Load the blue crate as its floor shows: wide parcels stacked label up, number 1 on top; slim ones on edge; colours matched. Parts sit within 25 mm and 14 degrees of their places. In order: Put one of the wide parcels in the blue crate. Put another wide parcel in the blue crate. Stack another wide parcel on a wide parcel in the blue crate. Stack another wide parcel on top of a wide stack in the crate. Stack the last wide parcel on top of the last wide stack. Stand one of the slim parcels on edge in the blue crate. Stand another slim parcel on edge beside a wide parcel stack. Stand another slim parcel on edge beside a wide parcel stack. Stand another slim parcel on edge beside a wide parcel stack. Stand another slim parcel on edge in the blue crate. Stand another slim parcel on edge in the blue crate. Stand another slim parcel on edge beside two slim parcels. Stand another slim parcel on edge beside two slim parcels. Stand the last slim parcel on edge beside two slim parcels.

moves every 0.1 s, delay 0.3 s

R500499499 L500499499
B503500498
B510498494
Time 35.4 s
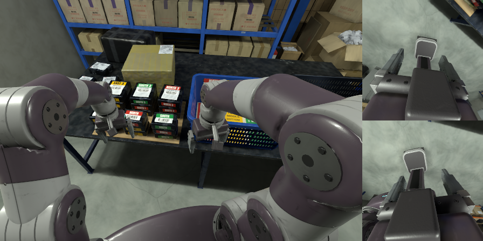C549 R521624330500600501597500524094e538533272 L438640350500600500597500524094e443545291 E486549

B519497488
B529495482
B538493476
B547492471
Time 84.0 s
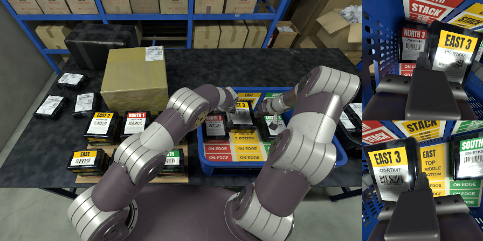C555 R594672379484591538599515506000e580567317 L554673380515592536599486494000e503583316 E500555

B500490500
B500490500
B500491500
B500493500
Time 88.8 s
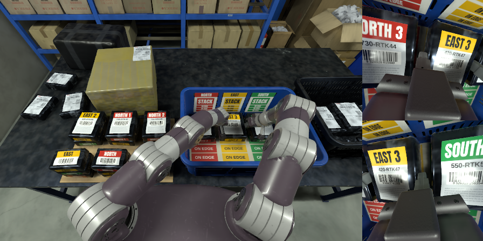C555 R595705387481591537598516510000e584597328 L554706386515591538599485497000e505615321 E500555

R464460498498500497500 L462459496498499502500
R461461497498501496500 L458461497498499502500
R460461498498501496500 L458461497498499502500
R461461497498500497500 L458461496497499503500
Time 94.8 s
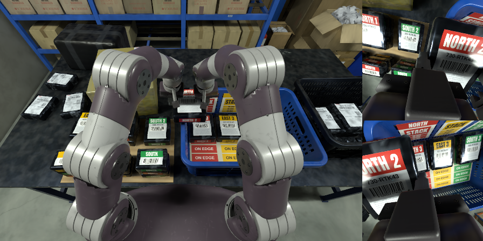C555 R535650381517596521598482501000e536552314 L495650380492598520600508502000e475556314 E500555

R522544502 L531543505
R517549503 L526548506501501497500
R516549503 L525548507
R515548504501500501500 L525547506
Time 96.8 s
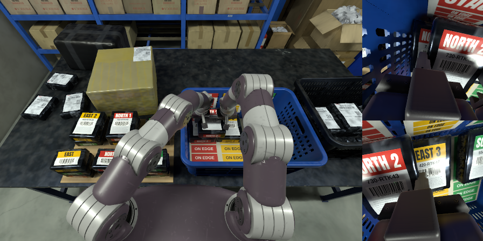C555 R563699388518596521598482499000e550586335 L522699387492598520600508500000e495601328 E500555

R501502498499498502500 L498499500
R500502498497499506500 L498494500
R498501497496499510500 L498487499
R498498497496499513500 L499481499
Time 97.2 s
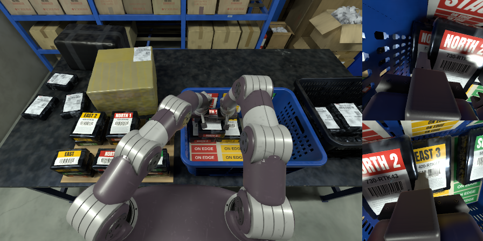C555 R564699388516596521599483499000e551586336 L522699388494598521600506500000e494601329 E500555

R497496497496499514500 L499479498
R493495499496499512500 L499481498
R487497499497499509500 L499485498
R482498500497500507500 L498487499
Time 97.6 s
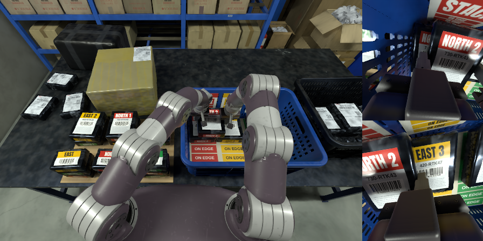C555 R563699387499599515600500501000e557587336 L522693388494598521600506500000e494595327 E500555

R478498499496500505500 L498487499
R478499499496499504500 L498488499
R481499499497499503500 L499489499
R488499499 L499493499
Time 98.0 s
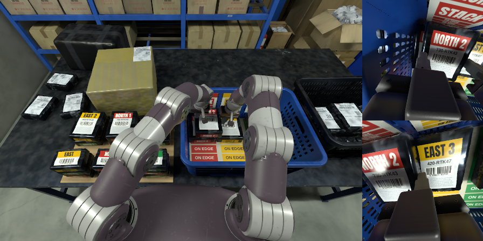C555 R556698387489599510599511501000e557588337 L521687388494598521600506500000e493591327 E500555

R495499499
hold
hold
hold
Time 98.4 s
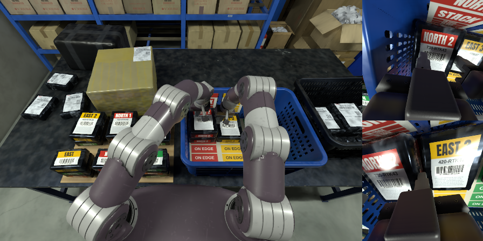C555 R551699387486599507599514502000e555589338 L521684388494598521600506500000e493589326 E500555

hold
R498498499
L498499498
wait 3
R501486499
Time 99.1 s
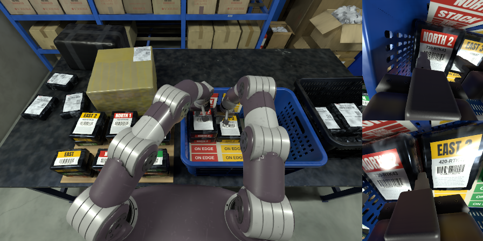C555 R551698387486599507599514502000e555589338 L521684387494598521600506500000e493589326 E500555

R504474499
R511478499501501498500
R520493498502501496500
R530512497503501493500
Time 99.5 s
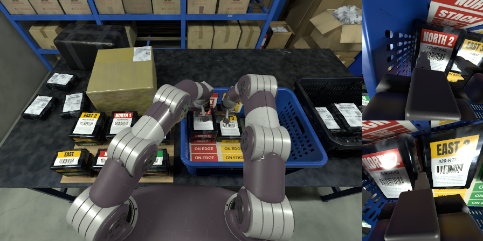C555 R552693387486599507599514502000e555585336 L521684387494598521600506500000e493589326 E500555

R536524497504501492500
R531524497503501493500
R522518498503501494500
R511509499
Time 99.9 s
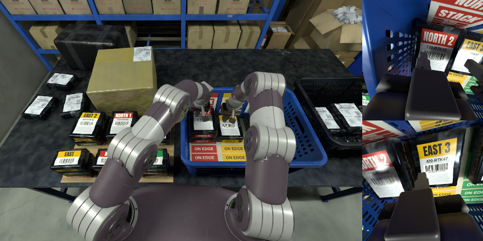C555 R564697387494599511600506501000e560586336 L521684388494598521600506500000e493589326 E500555

hold
R500499498
hold
R500500499
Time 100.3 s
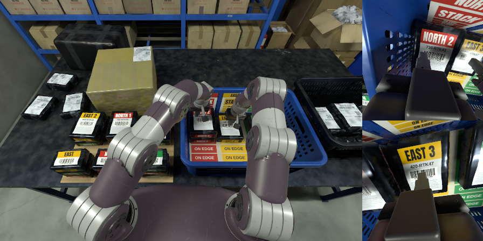C555 R570702387499599514600501500000e562590336 L521684387494598521600506500000e492589326 E500555

R500505499500500499500
R500511499500499499500
R500512499
R500510499
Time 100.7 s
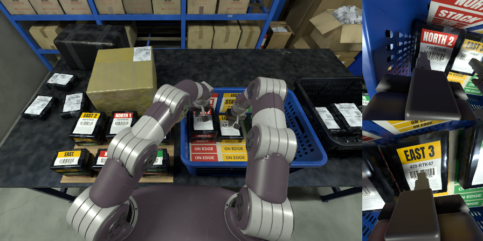C555 R570703387500599514600500500000e562591337 L521684388494598521600506500000e493589326 E500555

R499505499
hold
hold
hold
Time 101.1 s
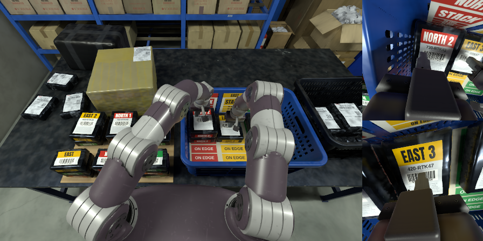C555 R571707387500599514600500501000e562594338 L521684388494598521600506500000e493589327 E500555

hold
R499502498
R503502498
R506502498
R509502499
R510502499
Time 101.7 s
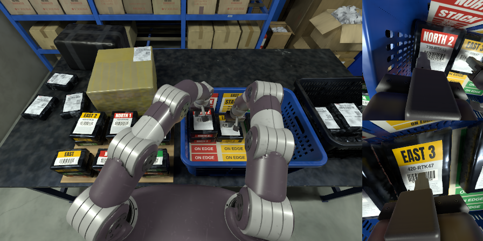C555 R571707387500599514600500501000e563594338 L521684388494598521600506500000e493589327 E500555

R508501499
R505500498
R502499498
R500497498
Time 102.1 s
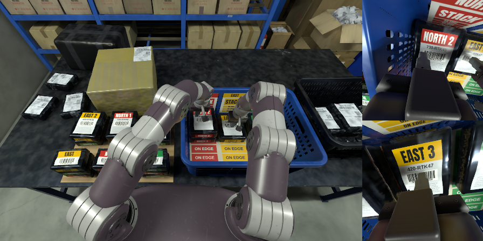C555 R575707387500599514600500501000e565595337 L521684388494598521600506500000e493589327 E500555

R498491499
R498486499
R498489499
hold
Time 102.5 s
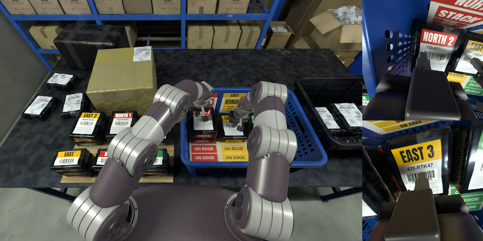C555 R575705386500599514600500501000e565593337 L521684387494598521600506500000e492589326 E500555

hold
hold
R496483499 L496496499
R491466499500500499500 L492492498
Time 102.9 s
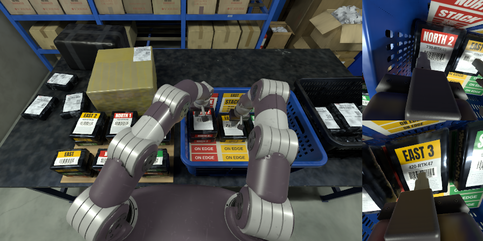C555 R575703387500599514600500501000e565591336 L521684388494598521600506500000e493589326 E500555

R487453499 L488487497
R485448498500500499500 L485484497
R484446498500500499500 L484476498
R483446498500500499500 L484468498
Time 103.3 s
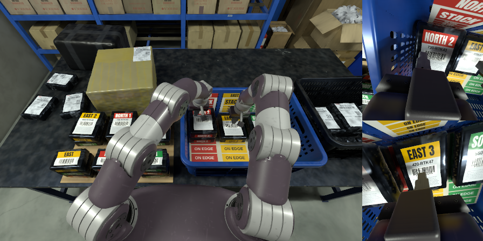C555 R572691386501599514600499501000e562582334 L519682387494598521600506500000e491585326 E500555

R480447499500500499500 L482460497
R475449498500500499500 L477456497499501500500
R464459497501500498500 L467461496
R454470497501500497500 L459472495
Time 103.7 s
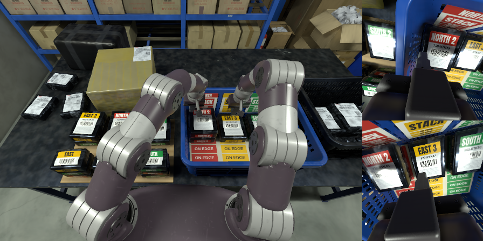C555 R565669386503599515600497500000e556565326 L512669387495598521600506500000e486574323 E500555

R448484497501500497500 L452485495
R446495498501500497500 L450496496
R445501497501500497500 L449501496
R444501497501500497500 L449502495
